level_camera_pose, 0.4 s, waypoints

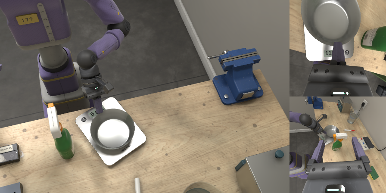R -368 686 451, 95 32 -9, 3 -34 -94, 68. L -122 958 500, 20 77 -61, -84 -19 -51, 0. Camera 1037, 3 87 50, 100 -3 0
R408672363595532491503466406068 L469740375520577439416481449000

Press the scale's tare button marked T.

R408672363595531491503466406068 L454746372518579441408493462000
